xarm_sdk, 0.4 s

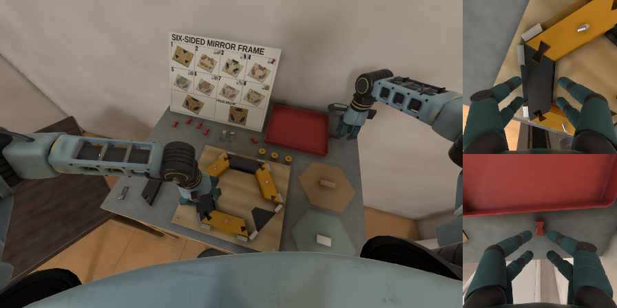R 521 -486 37, -6 -12 -99, 90 -43 0, 22, tips 19 -19 131, 19 19 131, -19 19 131, -19 -19 131. L 316 65 46, 2 -9 -100, 14 -99 10, 54, tips 19 35 131, 19 -35 131, -19 -35 131, -19 35 131. Base. Head -5 58. Camera 123 -8 588, 53 -5 -85, -9 -100 0
right.set_servo_cartesian([520.9, -485.6, 37.2, 180.0, 7.9, 64.8])
right.set_gripper_position(167)
right.move_thumb(18.6, -19.2, 130.9)
right.move_index(18.6, 18.9, 131.0)
right.move_middle(-18.6, 18.9, 130.8)
right.move_ring(-18.6, -18.8, 130.9)
left.set_servo_cartesian([315.9, 64.8, 46.4, 174.5, -0.4, 8.0])
left.set_gripper_position(411)
left.move_thumb(18.6, 35.4, 130.9)
left.move_index(18.6, -34.8, 130.8)
left.move_middle(-18.6, -34.8, 130.9)
left.move_ring(-18.6, 35.0, 130.7)
base.move(0.0, 0.0, 0.0)
head.move(-5.1, 58.0)

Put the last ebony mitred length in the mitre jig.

right.set_servo_cartesian([520.9, -485.6, 37.5, 180.0, 7.9, 64.8])
right.move_thumb(18.6, -18.6, 131.0)
right.move_index(18.6, 19.4, 130.9)
right.move_middle(-18.6, 19.2, 130.9)
right.move_ring(-18.6, -18.9, 130.7)
left.set_servo_cartesian([343.9, 136.1, 79.4, 179.5, -1.2, -3.0])
left.set_gripper_position(427)
left.move_thumb(18.6, 36.3, 130.6)
left.move_index(18.6, -36.4, 130.4)
left.move_middle(-18.6, -35.8, 130.9)
left.move_ring(-18.6, 35.8, 130.7)
base.move(-0.1, -0.1, 0.0)
